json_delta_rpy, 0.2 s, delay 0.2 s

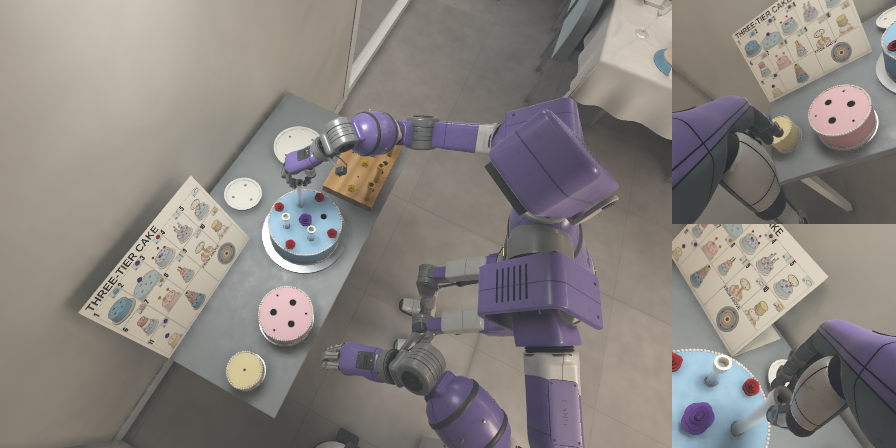R 610 -102 951, 0 0 -100, 97 26 0, 14, tips 15 30 124, 23 59 126, 6 59 125, -11 43 56. L 371 341 982, 0 0 -100, -100 0 0, 96, tips 15 12 123, 21 -106 124, 4 -106 125, -13 -107 122. Base. Camera 464 466 1901, 1 -44 -90, -98 -20 8

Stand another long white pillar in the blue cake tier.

{"right": {"position": {"x": 0.0, "y": -0.5, "z": -26.5}, "grip": 0.00, "thumb": {"thumb_x": -1.3, "thumb_y": -0.2, "thumb_z": 0.2}}}
